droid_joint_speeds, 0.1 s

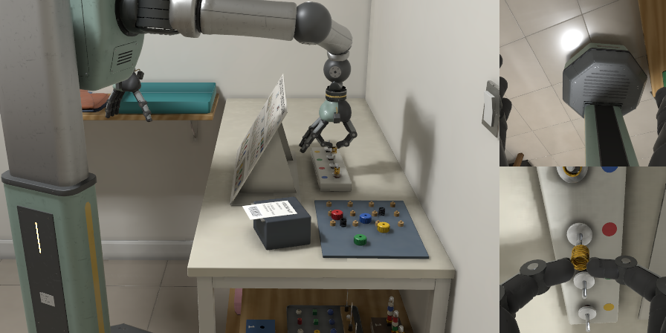R joints 79 71 -97 81 -72 -1 -16, 479 -539 93, 0 0 -100, -43 90 0, 9, tips 0 -16 129, 23 92 138, 0 11 130, -23 91 137. L joints 95 36 -116 113 -67 -5 -105, 454 171 112, 0 0 -100, 0 -100 0, 126, tips 0 76 145, 23 -74 147, 0 -74 147, -23 -74 147. Torso joints 808. Base. Camera -1171 -1075 721, 83 41 -37, 44 -90 -1

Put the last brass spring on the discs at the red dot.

[-0.02, 0.02, 0.00, 0.02, 0.03, -0.01, 0.00, 1.00, 0.000, 0.000, 0.000, 0.000, 0.000, 0.000, 0.000, 0.000, 0.000, 0.000, 0.000, 0.000, 0.00, 0.00, 0.00, 0.00, 0.00, 0.00, 0.00, 0.00, 0.000, 0.000, 0.000, 0.000, 0.000, 0.000, 0.000, 0.000, 0.000, 0.000, 0.000, 0.000, 0.000, 0.000, 0.000, 0.00]
